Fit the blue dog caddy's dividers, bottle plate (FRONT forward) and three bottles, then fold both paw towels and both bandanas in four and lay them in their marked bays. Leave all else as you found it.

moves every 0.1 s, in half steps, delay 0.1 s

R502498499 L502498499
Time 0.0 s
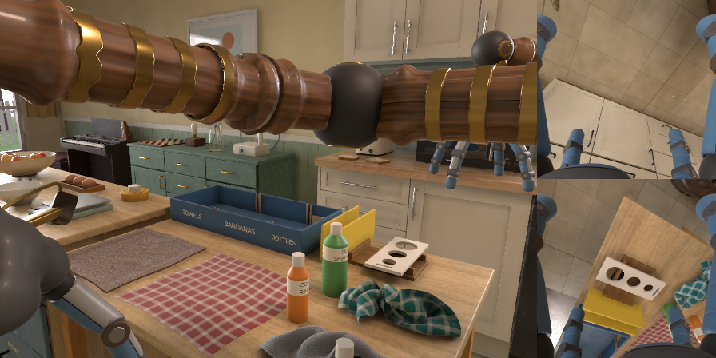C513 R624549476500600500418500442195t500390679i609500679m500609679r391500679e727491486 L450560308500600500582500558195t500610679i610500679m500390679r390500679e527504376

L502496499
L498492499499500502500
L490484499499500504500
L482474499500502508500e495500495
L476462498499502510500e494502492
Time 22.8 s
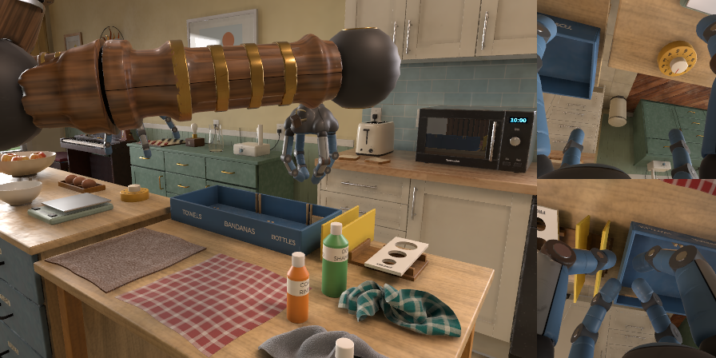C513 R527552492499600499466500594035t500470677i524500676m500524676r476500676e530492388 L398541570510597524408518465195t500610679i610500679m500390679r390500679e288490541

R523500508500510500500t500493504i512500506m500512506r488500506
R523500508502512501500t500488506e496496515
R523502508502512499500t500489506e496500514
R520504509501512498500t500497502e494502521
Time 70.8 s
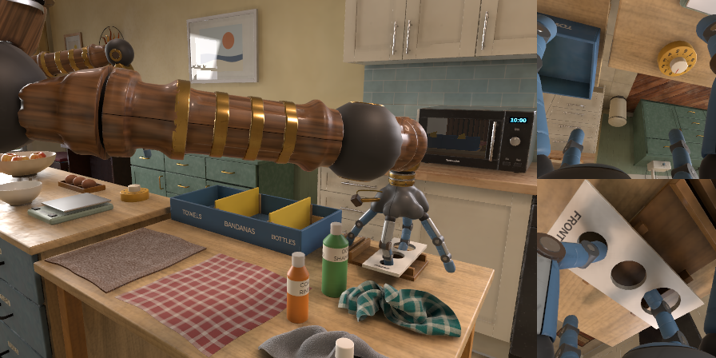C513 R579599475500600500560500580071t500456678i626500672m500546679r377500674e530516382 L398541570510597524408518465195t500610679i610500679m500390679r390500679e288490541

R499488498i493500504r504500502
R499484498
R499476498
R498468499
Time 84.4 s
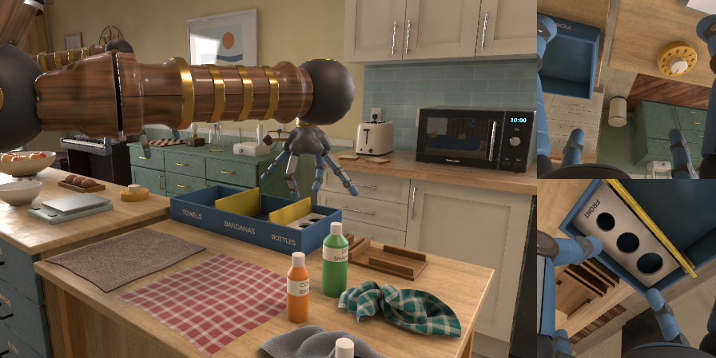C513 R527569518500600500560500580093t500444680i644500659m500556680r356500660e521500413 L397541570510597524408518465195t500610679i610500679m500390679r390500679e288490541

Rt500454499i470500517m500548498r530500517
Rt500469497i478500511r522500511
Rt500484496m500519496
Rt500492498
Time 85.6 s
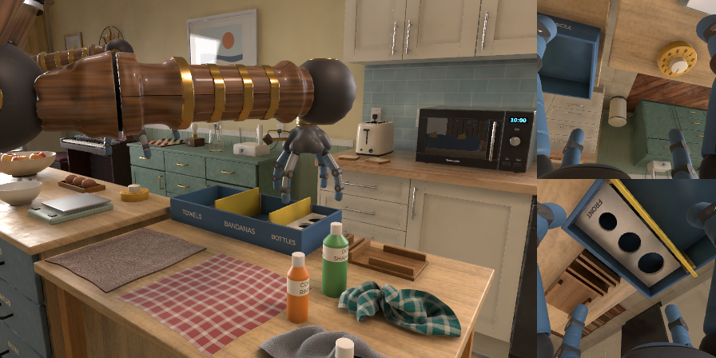C513 R527567516501600500559500581173t500404679i596500679m500597679r403500679e522499411 L397541571510597524408518465195t500610679i610500679m500390679r390500679e288490541

R503482474500492500500t500504500i489500500m500490500r511500500
R503482472499492502500t500506500i489500500m500490500r511500500
R503480474499490502500t500507500i489500500m500489500r511500500
R503480474500490500500t500508500i489500500m500489500r511500500
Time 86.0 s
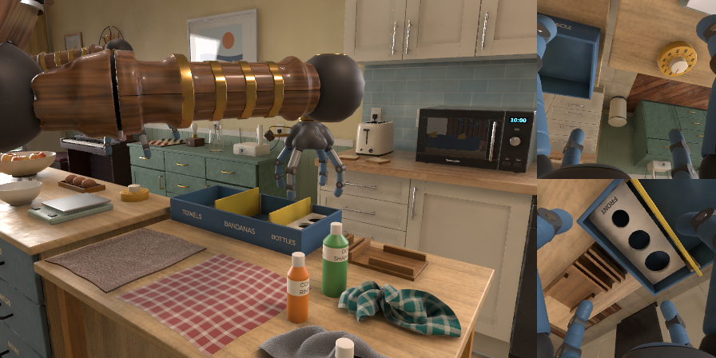C513 R528564511500600500554500584154t500411679i583500679m500585679r417500679e524498406 L397541570510597524408518465195t500610679i610500679m500390679r390500679e288490541

R503482472500492500500t500508500i489500500m500489500r511500500
R503482472500492500500t500509500i488500500m500489500r511500500
R503482474500492500500t500509500i488500500m500489500r512500500
R503484472499492502500t500509500i488500500m500488500r512500500e505490483
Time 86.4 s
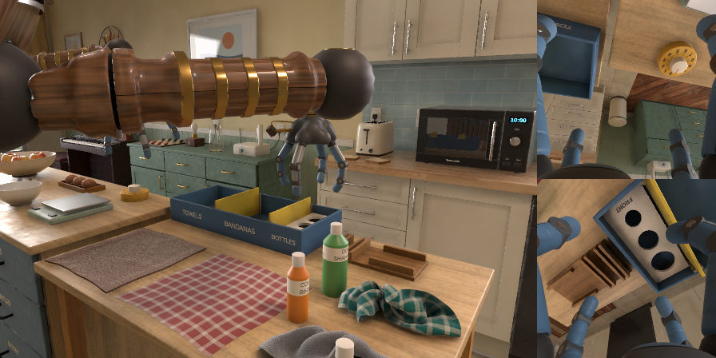C513 R529560506501600500548500588130t500421679i569500679m500571679r430500679e526496400 L397541570510597524408518465195t500610679i610500679m500390679r390500679e288490541

R503486472499492502500t500509500i488500500m500488500r512500500
R506486470500492500500t500511500i488500500m500488500r512500500
R503486472500490500500t500512500i488500500m500487500r513500500
R504488468500490500500t500512500i487500500m500487500r513500500
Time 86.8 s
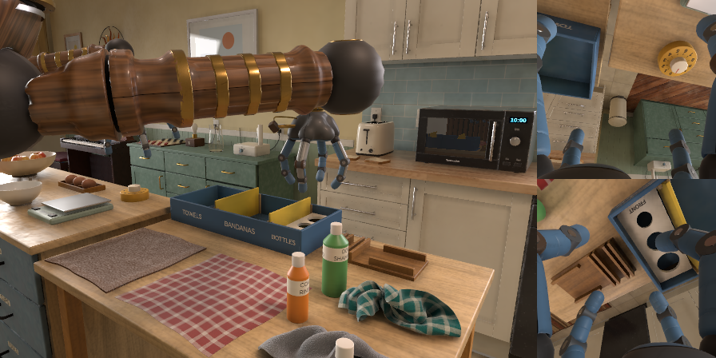C513 R529557501500600500543500590108t500432679i557500679m500559679r442500679e528494396 L398541570510597524408518465195t500610679i610500679m500390679r390500679e288490541

R502490469500492500500t500512500i487500500m500487500r513500500
R504492468500492500500t500513500i487500500m500487500r513500500
R504492470499490502500t500513500i487500500m500487500r513500500
R504494468498490501500t500513499i494500499m500493499r507500499
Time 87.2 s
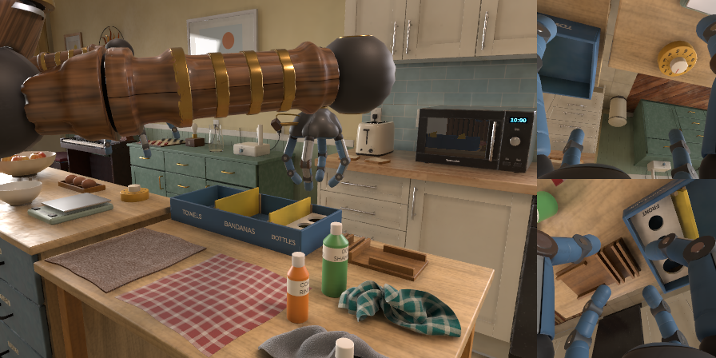C513 R530555494500600500535499594073t500450679i540500679m500542680r459500680e530494388 L398541570510597524408518465195t500610679i610500679m500390679r390500679e288490541

R502496468498490499500t500513499i494500499m500493499r506500499
R502496469500492500500t500506500i498500499m500497499r502500499
R502496468500492500500t500505498i488500496m500488496r512500496e505498481
R502498468500490500500t500501500i499500500m500498500r501500500e505500481
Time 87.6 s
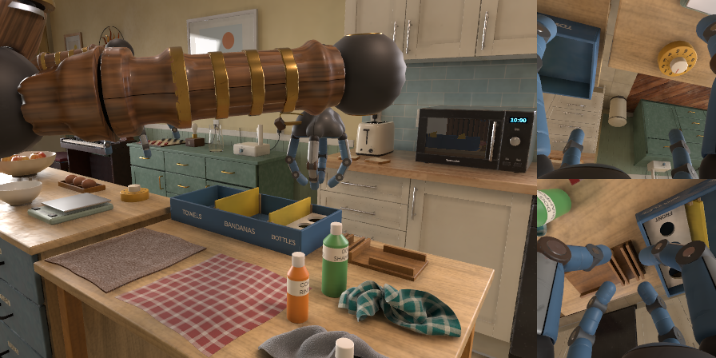C513 R531554487500600500529500596052t500462679i534500678m500534679r466500679e531494382 L398541570510597524408518465195t500610679i610500679m500390679r390500679e288490541

R504500468500490500500t500504501i501500501e504500476
R504502470499492502500t500502501m500504502
R504498470499492502500t500501500i499500500m500499500r501500500
R502498468500492500500t500502500i501500501m500501501r499500501
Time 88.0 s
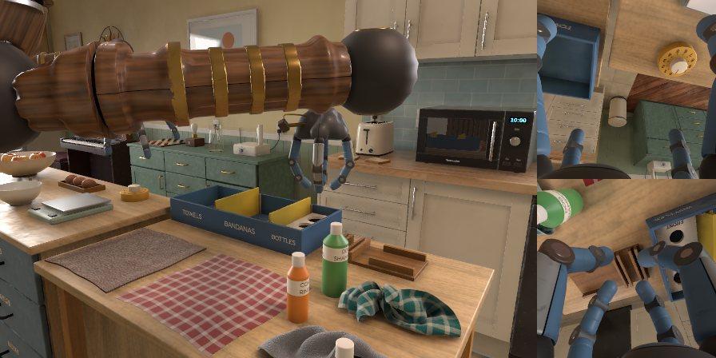C513 R532554481500600500522500598047t500466679i532500679m500532679r468500678e532494376 L398541570510597524408518465195t500610679i610500679m500390679r390500679e288490541

R502500468500492500500i501500500m500501500
R502500468500492500500
R502500468500492500500m500501500r499500500
R504500470500492500500
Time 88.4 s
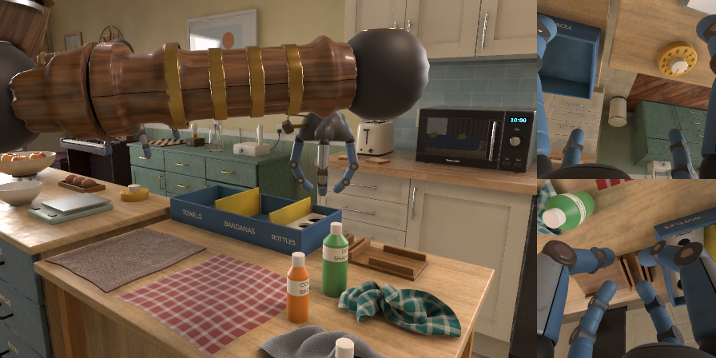C513 R533555474500600500515500599046t500467679i533500679m500533679r467500679e533495369 L398541570510597524408518465195t500610679i610500679m500390679r390500679e288490541

R504500470500490500500
R502500468500490500500
R502500468500492500500
R502500468498492499500e500498484
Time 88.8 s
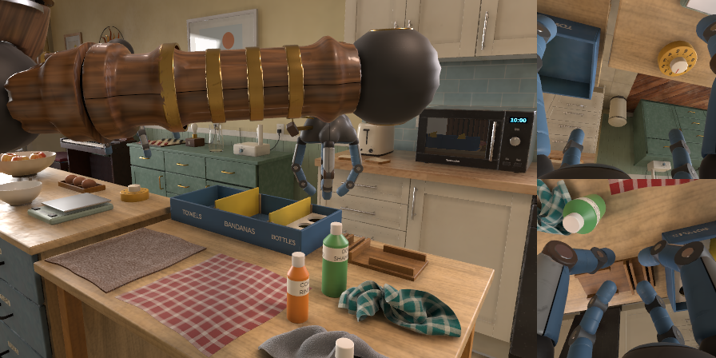C513 R534555468500600500508499600046t500468679i533500679m500533679r467500679e533496362 L398541570510597524408518465195t500610679i610500679m500390679r390500679e288490541

R502500469498492501500e500498484
R502500469499492502500e500502477
R502500469500492500500
R502500468500492500500
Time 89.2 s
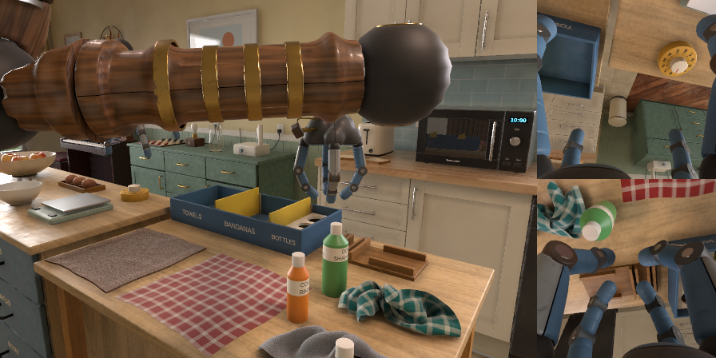C513 R534555462500600500503500600046t500468679i533500679m500533679r467500679e533495358 L398541570510597524408518465195t500610679i610500679m500390679r390500679e288489541

R502498469500490500500
R504500468500490500500
R502500469500492500500
R502500469500492500500
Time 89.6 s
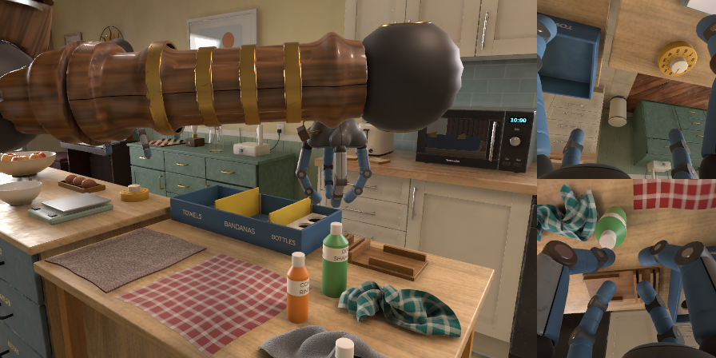C513 R535555455500600500495500600046t500468679i533500679m500533679r467500679e533496350 L398541570510597524408518465195t500610679i610500679m500390679r390500679e288490541

R502502469500492500500
R502504469500492500500
R503506474498492499500
R501510482498494499500e499500489
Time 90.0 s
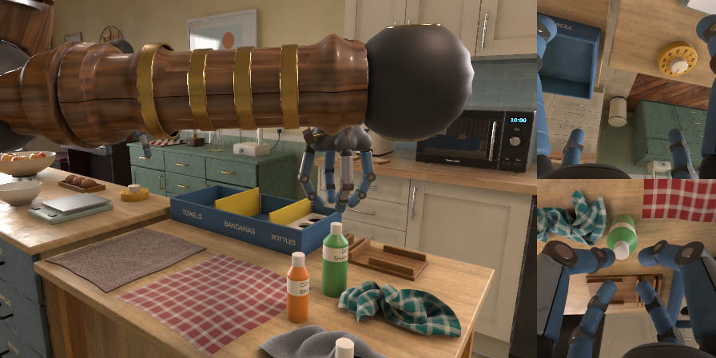C513 R536556448500600500489500599046t500468679i533500679m500533679r467500679e532498344 L398541570510597524408518465195t500610679i610500679m500390679r390500679e288490541

R501514490
R499512496
R499508498
hold
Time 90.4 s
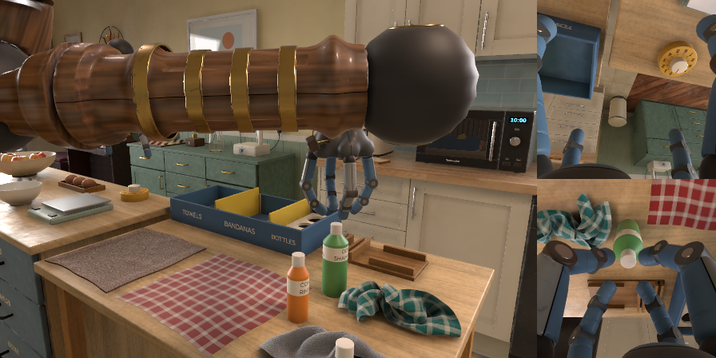C513 R536559447500600500487500599046t500468679i533500679m500533679r467500679e532498343 L398541570510597524408518465195t500610679i610500679m500390679r390500679e288490541

hold
R498498499
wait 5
R496498499
hold
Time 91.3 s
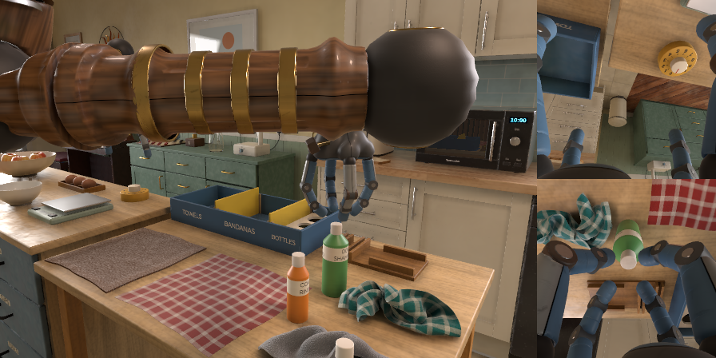C513 R536560447500600500487500599046t500468679i533500679m500533679r467500679e532499343 L398541570510597524408518465195t500610679i610500679m500390679r390500679e288490541

hold
hold
R498502499t500504500i496500500m500496500r504500500
R498506499t500507497i491500496m500491496r510500496
R498512499t500502500i499500500m500498500r502500500
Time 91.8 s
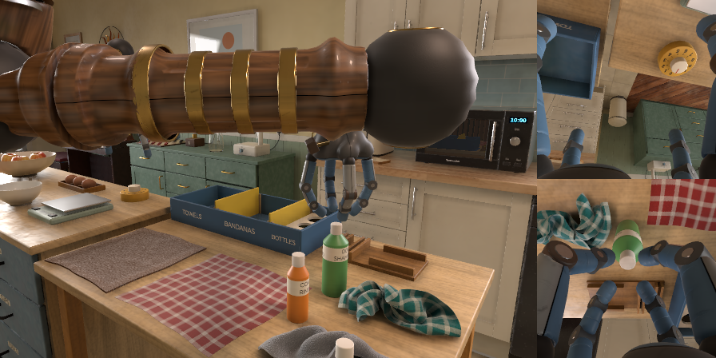C513 R536560447500600500487500599042t500470679i531500679m500531679r469500679e532499343 L398541570510597524408518465195t500610679i610500679m500390679r390500679e288490541

R499520498t500503499i497500499m500496499r504500499
R499526498t500509496i488500495m500487494r513500494
R499528498t500499501i502500501m500501501r499500501
R498524499t500504499i494500498m500494498r507500498
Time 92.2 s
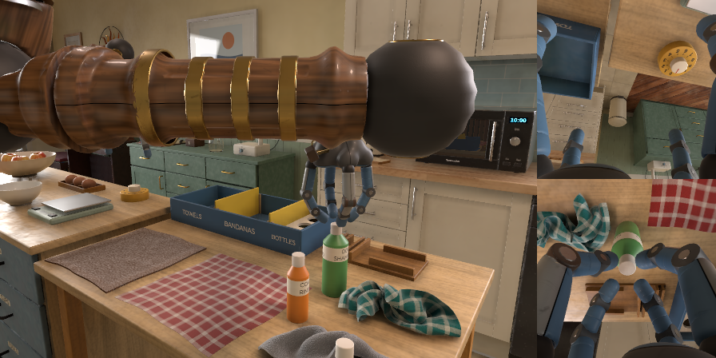C513 R536565447500600500487500599025t500477676i523500675m500521675r479500675e532503343 L398541570510597524408518465195t500610679i610500679m500390679r390500679e288490541

R498520499t500494503i507500504m500508504r492500504
R498514499
R499510498
Ri502500501e501498504
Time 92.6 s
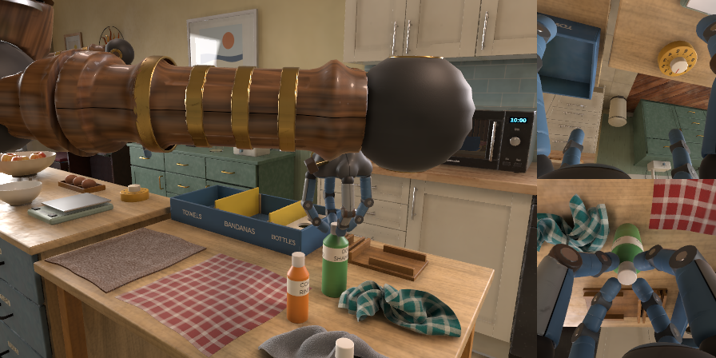C513 R536569447500600500487501599035t500472678i528500678m500527678r473500678e532505343 L398541570510597524408518465195t500610679i610500679m500390679r390500679e288490541

hold
hold
hold
Rt500505500i495500500m500496500r504500500
hold
